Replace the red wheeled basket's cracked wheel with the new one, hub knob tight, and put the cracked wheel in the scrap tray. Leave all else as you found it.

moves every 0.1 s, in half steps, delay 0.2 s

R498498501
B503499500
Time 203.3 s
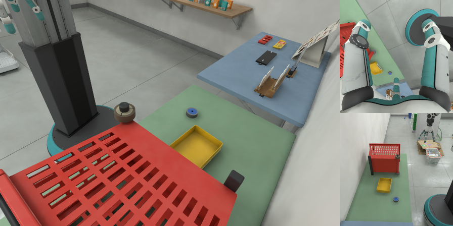C542 R389548383500600500547500588158t500410647i585472647m553573647r447573647l415472647e382423463

B511496500
B522493500
B532489500
B540486500
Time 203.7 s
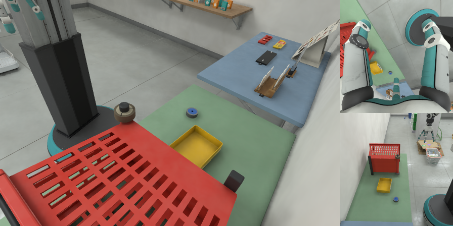C542 R391547381500600500547500588158t500410647i585472647m553573647r447573647l415472647e383423462

R505502497 B546484500
B549484500
B549484500
B546485500
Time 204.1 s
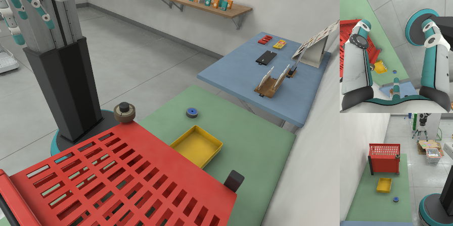C542 R404548367500600500547500588158t500410647i585472647m553573647r447573647l415472647e394423449

B541486500
B534488500
B525491500
B514495500
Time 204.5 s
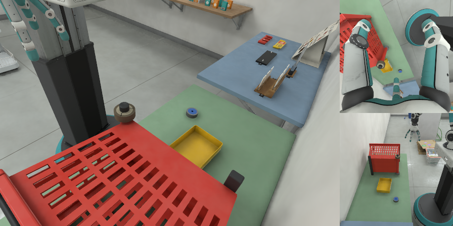C542 R418548352500600500547500588158t500410647i585472647m553573647r447573647l415472647e409423434

hold
hold
hold
hold
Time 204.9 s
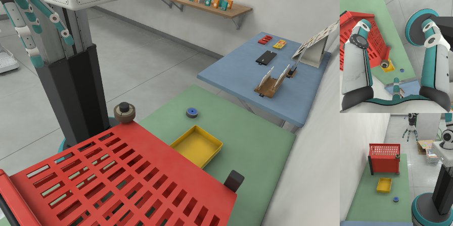C542 R422548348500600500547500588158t500410647i585472647m553573647r447573647l415472647e414423429

hold
hold
hold
hold
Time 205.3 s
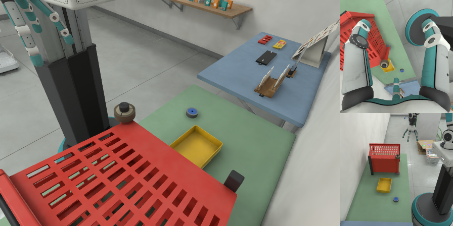C542 R422548348500600500547500588158t500410647i585472647m553573647r447573647l415472647e414423429

R519508504500516500500t500501500i499501500m499499500r501499500l501501500
R542518505500532500500t500505500i495502500m497496500r503496500l505502500
R569528508500538500500t500508500i492503500m495494500r505494500l508502500
R586536511500540500500t500510500i491503500m494492500r506492500l509503500
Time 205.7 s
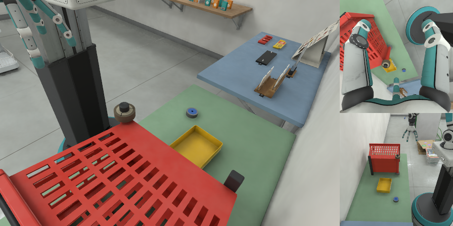C542 R424549349500600500554500584158t500411647i585473647m552572647r448572647l415473647e414423428

R597542510499540498500t500510500i490503500m494492500r506492500l510503500
R600544511499540498500t500508500i490503500m494491500r506491500l510503500
R603544511499538498500t500506500i490503500m494491500r506491500l510503500
R600544511500538500500t500505500i490503500m494491500r506491500l510503500
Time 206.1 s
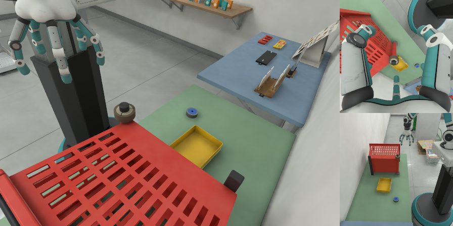C542 R443557350500600500576500565138t500423647i573476647m545563647r455562647l427476647e420426424

R596542511500540500500t500506500i490503500m494491500r506491500l510504500
R589538509499540498500t500507500i491503500m495493500r505493500l509503500
R569528508499538498500t500508500i496501500m498497500r502497500l504501500
R546518507501542497500t500508500i497501500m498498500r502498500l503501500
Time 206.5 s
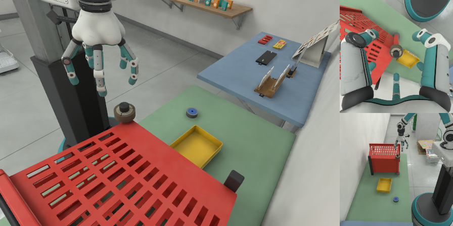C542 R464567352499600500592501540116t500430647i561480647m538552647r462552647l439480647e431431417

R521508505501564497500t500502500i492503499m495493499r505493499l508503499
R504502502499586498500t500518498i468510493m480473493r520473493l532510493
R498498501499596498500t500499500i501500500m500500499r500500499l499500500
R498498501499598498500t500500499i508497501m505507501r495507501l492497501
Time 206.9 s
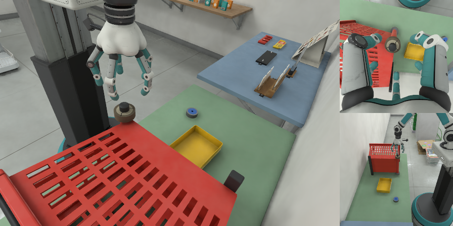C542 R473571353499600500600501500102t500438647i554482646m534546647r466546647l446482647e437435414

R498498501500598500500t500496500i515495502m509512502r491512502l485495502
R498498501500598500500t500499500i508497500m505507501r495507501l492497500
R498498501500598500500i503499500l497499500
R498498501500594500500
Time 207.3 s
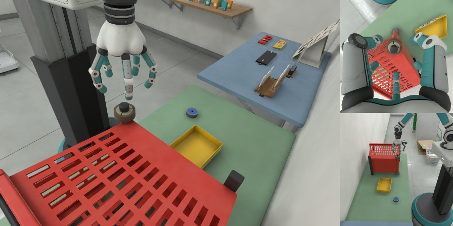C542 R473571353500600500575500434100t500441646i555482647m534546646r466546646l445482647e437435414

R497498499500568500500
R498498501499540498500
R498498501499518498500
hold
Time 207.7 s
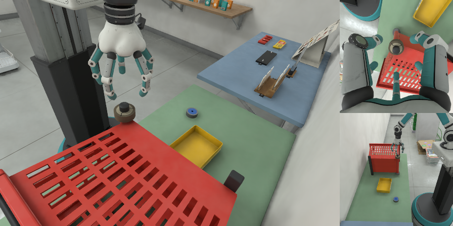C542 R473571353500600500526500404103t500440647i557481647m535548647r465548647l443481647e437435414

hold
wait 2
R497498502
hold
hold
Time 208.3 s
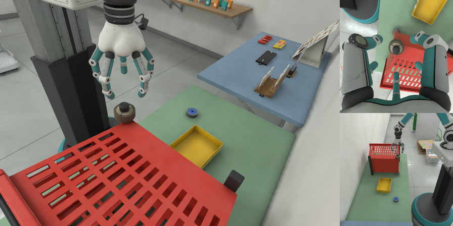C542 R473571353500600500522500402103t500440647i557481647m535548647r465548647l443481647e437435415

hold
R494510495t500504500i497501500m498497500r502497500l503501500
R491524487t500507500i494502500m496495500r504495500l506502500
R493544486t500510500i490503500m494492500r506492500l509503500
R495556489t500511500i489504500m493491500r507491500l511504500
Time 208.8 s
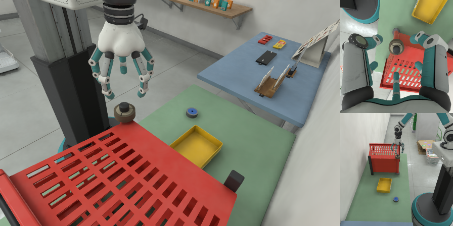C542 R473571353500600500522500402103t500441647i557481647m535548647r465548647l443481647e437435414

R497556495500500500500t500511500i489504500m493490500r507490500l511504500
R497548499t500511500i489504500m493490500r507490500l512504500
R497536502t500511500i488504500m493490500r507490500l512504500
R498522504t500512500i488504500m493490500r507490500l512504500
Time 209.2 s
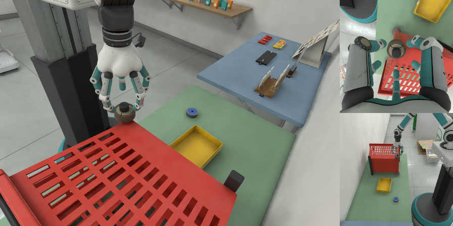C542 R472582350500600500522500402079t500453647i546485647m528539647r472539647l454485647e440441407

R499510503t500512500i488504500m493490500r507490500l511504500
Rt500512500i488504500m493490500r507490500l511504500
R498498501t500511500i488504500m493490500r507490500l511504500
Rt500506500i489503500m493491500r507491500l511503500
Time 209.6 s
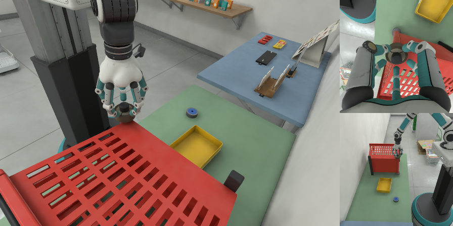C542 R472588350500600500522500402051t500468647i532490647m520527647r480527647l468490647e442444404

Rt500506499i494502499m496495499r504495499l506502499
Rt500502500
Rt500506498i493502496m496494496r504494496l507502496
Rt500510495i486505492m492488492r508488492l513504493
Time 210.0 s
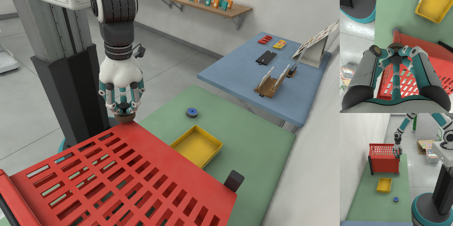C542 R472588350500600500522500402027t500478647i520493647m513518647r487517647l479493647e442444404

Rt500513493i482506490m489485490r511485490l517505491
Rt500509495i486505493m491488493r509489493l512504494
hold
R498496501500498500500m492488493
R498496501500484500500
R498496501500464500500
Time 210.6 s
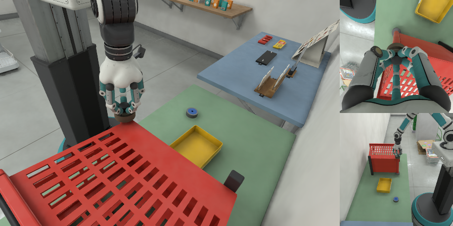C542 R472589350500600500522500402023t500481646i519494646m511516646r488516646l482494645e442445404

R498496501500436500500
R498496501500410500500t500510494i484503491m492486491r512489491l513507492
R498496501500398500500t500511494i482501490m493483490r514488490l514510491
R498496501500396500500t500513493i479498489m495480489r518490489l514514490
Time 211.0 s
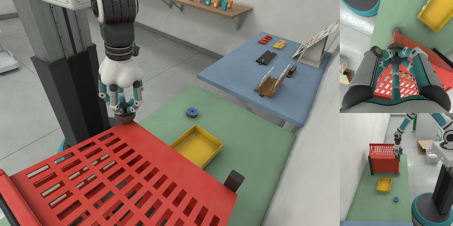C542 R472589350500600500546500411023t500481646i519497646m510517646r486514646l483492645e442445404

R498494501500394500500i478495489m497478489r519492490l512516490
R499494503500394500500i478495489r520492490l512517490
R498494504500394500500t500511494i480497490m495482490r516492491l511513492
R498496504500394500500t500513493i479501487m490482488r514488489l514510490
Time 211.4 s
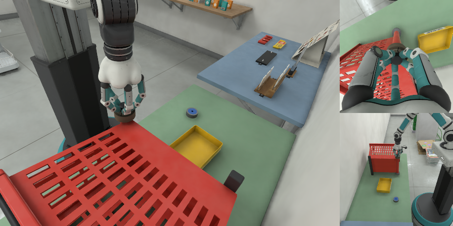C542 R472589350500600500594500467022t500481645i519497646m510517646r487513645l484492645e442445404

R498496504500396500500i479504487m487484488r511485489l515505491
R498494504500396500500i481508488m485486489r509484490l516501491
R498494504500396500500i482509488m484487489l517500491
R496494505500396500500
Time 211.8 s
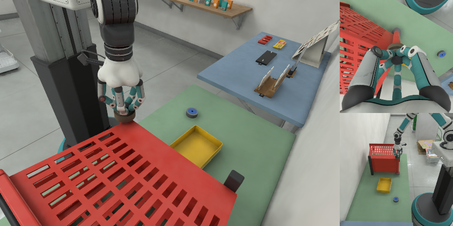C542 R472589350500600500590500543022t500482645i517490646m516513646r492517645l482499645e442445404

R498494504500396500500
R497494502500396500500i482509488m486486489r511484489l518501490
R497494502499396498500
R497494502499402498500
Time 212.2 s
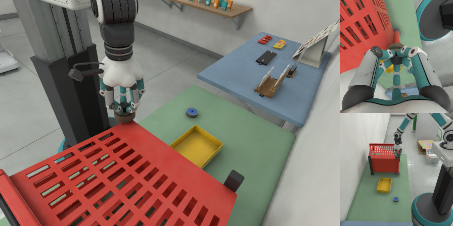C542 R472589350500600500535500593022t500481646i517492646m513514646r490516646l482497645e442445404

R497496502498438501500
hold
R499494503500496500500
Rt500511494i485506491m489488491r511488491l516502492
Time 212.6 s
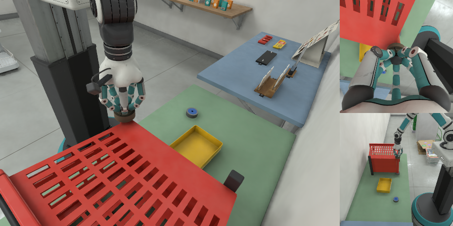C542 R472589350500600500472500596022t500481646i518494645m511515646r488515646l481495645e441444404

Rt500513493i483507490m488487490r512486490l517503491
Rt500511494i485506491m489488491r511488491l516502492
Rt500509495i488505493m491491493r509490493l513501493
R498496501500502500500t500505498i494503497m496495497r505495497l507501497
R498496501500506500500t500501500i499500500m500499500r500499500l501500500
R499496503500508500500t500499500i501500500m500501500r500500499l499500500
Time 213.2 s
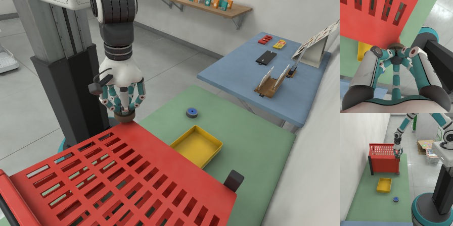C542 R472588350500600500471500596022t500481646i518494646m511515646r488515646l481494646e441444404

R499496503500508500500r500500499
R498498501500514500500t500499499i500500499m500501499r500500499
R498498501500522500500i501500499r500501499l499499499
R497498502500546500500t500496499i503499499m502503499r498503499l496498499
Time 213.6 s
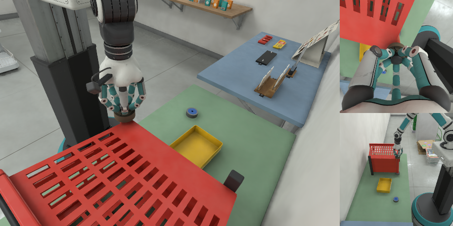C542 R472588350500600500476500597026t500479646i520493646m513517646r487517646l479494646e441444404

R499498503500576500500t500497500i504499500r497503500
R499498503500596500500m502503500l497499500
R498498501500604500500t500498501m501502501l499499501
R498498501500604500500i502500501r499501501l499499501
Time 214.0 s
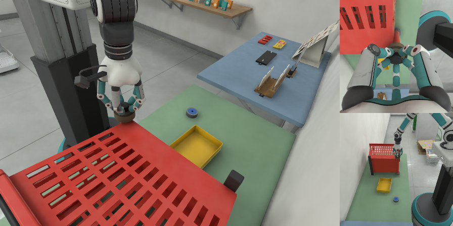C542 R472588350500600500518500598032t500476646i522492646m514519645r486519645l477493645e441444404

R498498501500604500500m501501501r500501501l499499501
R498498501500604500500
R498498501500606500500t500499500r500501500
R498498501500606500500
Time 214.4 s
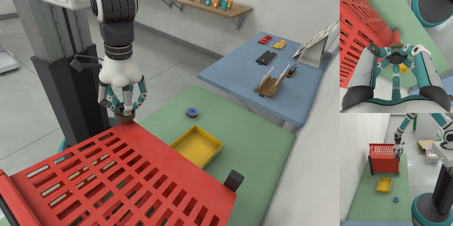C542 R472588350500600500582500558035t500474646i524492646m515521646r484521647l475492646e442444404

R498498501500604500500
R498498501500604500500
R499498503500604500500
R498498504500604500500
